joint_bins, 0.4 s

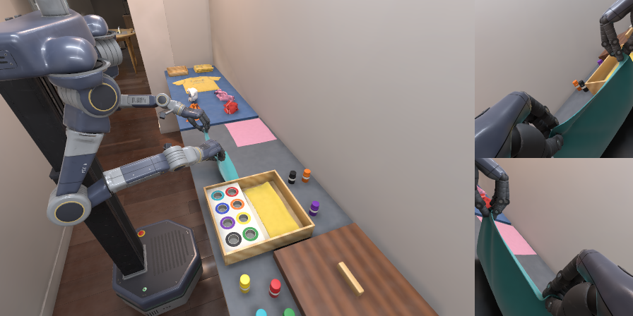R joints -36 -29 26 115 48 -29 -40, 401 -112 176, 42 25 -87, 75 45 49, 0, tips 12 39 123, 21 48 125, 3 47 125, -13 47 122, -27 49 109. L joints -54 -31 40 113 55 -28 -40, 410 109 177, 39 -29 -87, -71 51 -49, 0, tips 16 -44 123, 21 -58 126, 4 -53 125, -13 -50 122, -27 -52 109. Torso joints 722. Base. Camera 224 -819 750, 28 73 -63, 93 -37 -1

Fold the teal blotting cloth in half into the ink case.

141 175 143 142 95 52 149 0 128 128 128 128 128 128 128 128 128 128 128 128 128 128 128 113 177 178 140 96 50 145 0 128 128 128 128 128 128 128 128 128 128 128 128 128 128 128 128 128 128 128
